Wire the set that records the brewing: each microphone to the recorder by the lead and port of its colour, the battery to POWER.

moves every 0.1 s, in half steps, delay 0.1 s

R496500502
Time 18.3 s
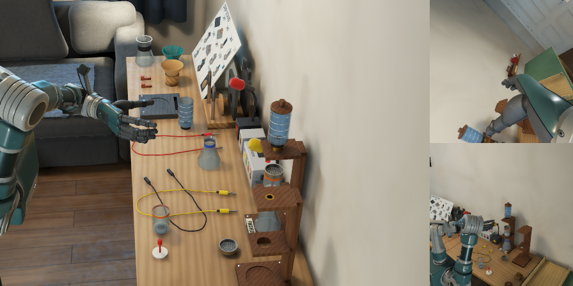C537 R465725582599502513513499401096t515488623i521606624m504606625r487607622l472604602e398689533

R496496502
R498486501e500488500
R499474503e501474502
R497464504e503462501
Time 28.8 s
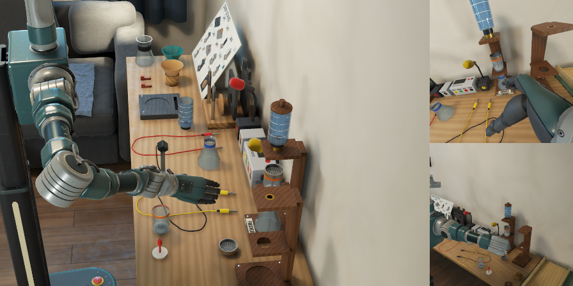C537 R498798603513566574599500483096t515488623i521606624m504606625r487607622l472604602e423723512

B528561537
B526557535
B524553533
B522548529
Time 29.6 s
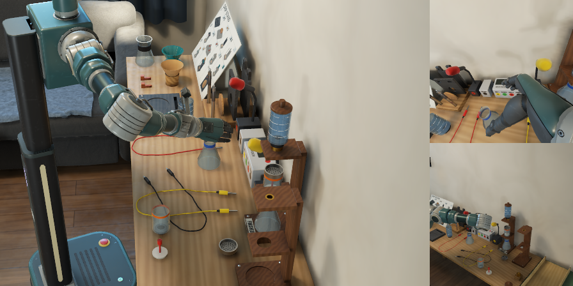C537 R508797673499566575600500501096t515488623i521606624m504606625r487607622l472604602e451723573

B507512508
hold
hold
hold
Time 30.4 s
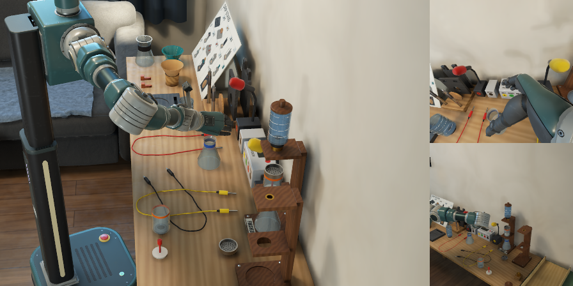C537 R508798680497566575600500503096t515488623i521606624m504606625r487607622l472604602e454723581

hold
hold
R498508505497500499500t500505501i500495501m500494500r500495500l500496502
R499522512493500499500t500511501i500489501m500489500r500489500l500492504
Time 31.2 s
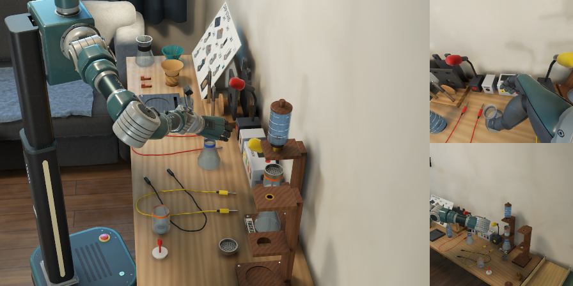C537 R508809684498574567600500503074t515502624i521591626m504592625r488592622l472596607e455734582

R499552521481500498500t500503500i500497500m500496500r500497500
R497532513488500499500t501514499i500492500m500495500
R498514505t499491500i500502500r500499500
R498504501497500499500t500493500i500502500
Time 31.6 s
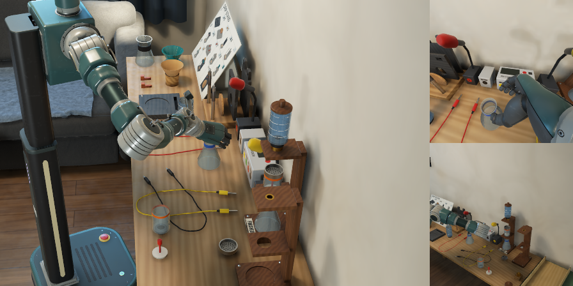C537 R509819687498581559600500503055t516515625i521584626m504587625r488588622l473588609e457748587

hold
Rm500501500
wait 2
R497498499
hold
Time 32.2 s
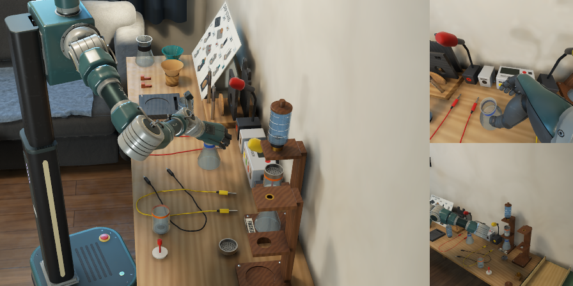C537 R509819687498581558600500503065t515507625i521587626m504588625r488588622l473588609e457749587

hold
hold
R496508506
R495518513
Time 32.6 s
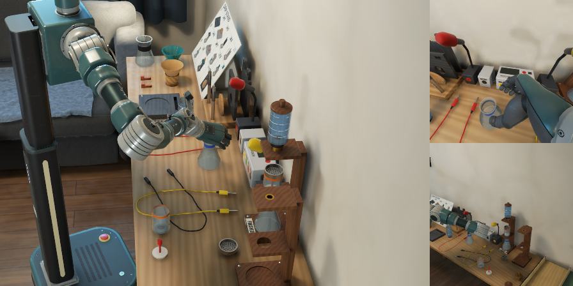C537 R509819687498581558600500503066t515506625i521587626m504588625r488588622l473588609e457748587

R495530521
R495536527
R496538529
R497534526
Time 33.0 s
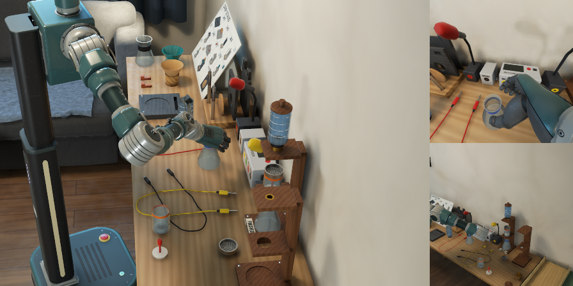C537 R508826691498581558600500503066t515506625i521587626m504588625r488588622l473588609e457756590

R498528519
R498520514
R497510508
R497502504
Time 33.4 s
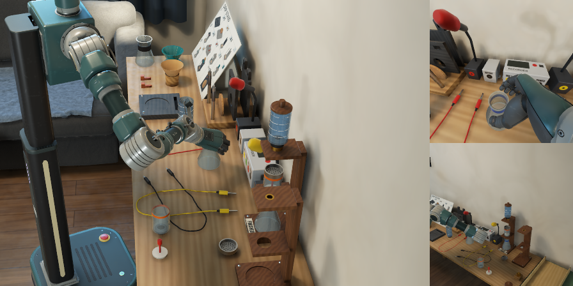C537 R508832695498581558600500503066t515506625i521587626m504588625r488588622l473588609e457763594

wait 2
Rt500503500i500496500m500495500r500495500l499498500
Rl499498500
Rt500503500i500496500m500495500r500495500
Rt500503500i500496500m500495500r500495500l499501499
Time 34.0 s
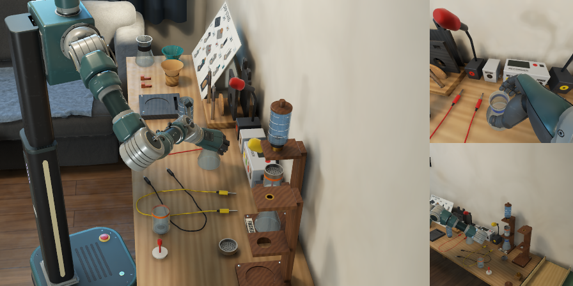C537 R508832695498581558600500503061t515508625i521584626m504584625r488584622l473584611e457764594

Rt500503500i500495500m500495500r500495500l499503498
Rt500503500m500495500r500495500l499504498
Rt500504500i500495500m500495500r500495500l499508498
Rt500504500i500495500m500495500r500495500
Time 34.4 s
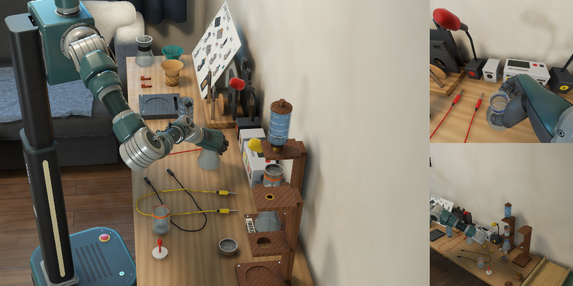C537 R508832695498581558600500503052t515511625i521579626m504578625r488579622l473582611e457764594

Rt500504500i500494500m500495500r500495500
Rt499505500i500494500m500495500r500495500
Rt499505500i500494500m500495500r500495500
Rt500500499i500494500m500495500r500495500
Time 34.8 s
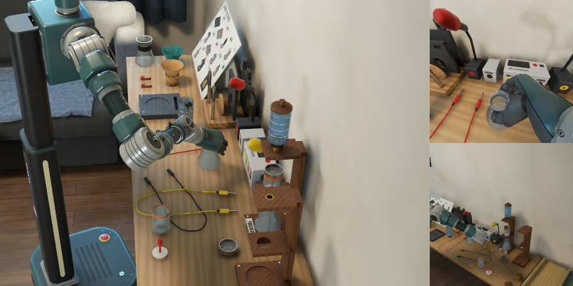C537 R508832695498581558600500503042t515516625i521572626m504572625r488572622l472590609e457764594

Ri500496500m500498500r500495500
Rt500507499i500497499m500499500r500495500
Rt501515498i500496498m500500499
Rt501519497i500495498m500498499
